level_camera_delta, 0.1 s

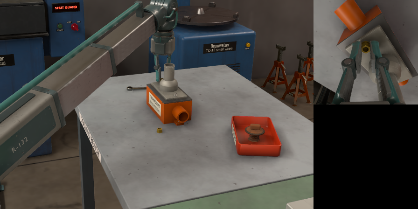R 27 532 1446, 0 100 0, 97 0 -24, 13. Base. Camera 635, 1 40 92, 100 -2 0

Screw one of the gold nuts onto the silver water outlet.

R499500501500500500510 B500500500
